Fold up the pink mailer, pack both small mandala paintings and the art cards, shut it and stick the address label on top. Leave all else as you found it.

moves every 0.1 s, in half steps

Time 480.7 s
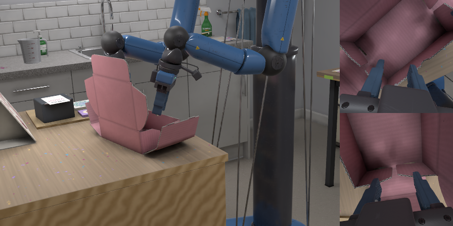C517 R449607611499600499424498435062e503564669 L484600585472596502511501599046e574568602

L506502443504422487500
L506502443505422488500
L505500445505422488500
L505500445504422487500
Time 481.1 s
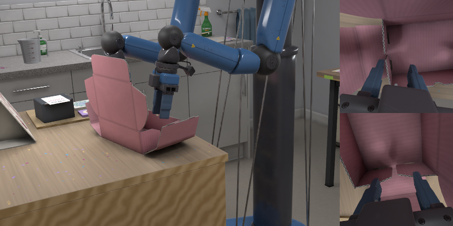C517 R449607611499600499424498435062e503564669 L486600572483598492453499588046e569567600

L504510457504440490500
L500526479505472491500
L498544493505494491484
L496558496504500493500
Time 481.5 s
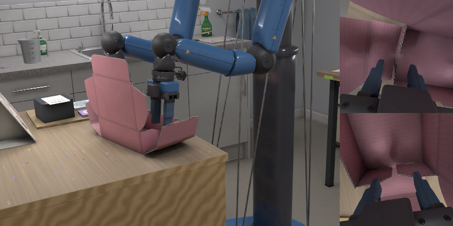C517 R449607611499600499424498435062e503564669 L487607568492599493436500577044e565566598

L494564497504502496500
L493560496
L496542496500500500470
L499518499
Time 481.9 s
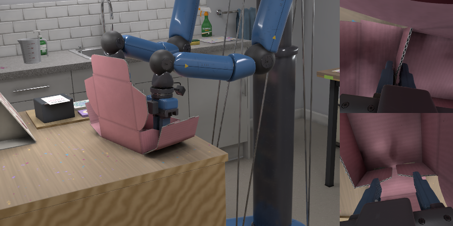C517 R449607611499600499424498435062e503564669 L486618567493600494437500577008e564565597

hold
L497502500
L497504500
L497508500
R499496504490512505492
R502466513468536520500 L499510499
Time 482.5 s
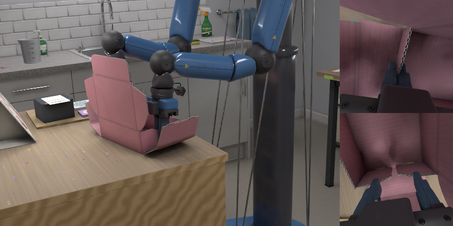C517 R449606612497600496422495438062e504565671 L486618567493600494437500577006e565565597

R495444523456554525500
R483444536458564513500
R466460543464570494500
R452480546472574477500
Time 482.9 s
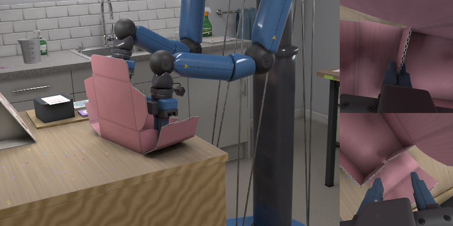C517 R446595619480594472404475485054e514568684 L485618567493600494437500577006e564565597

R444490549477574468500
R443492551477572466500
R444492549477572466500
R444492549477572466500
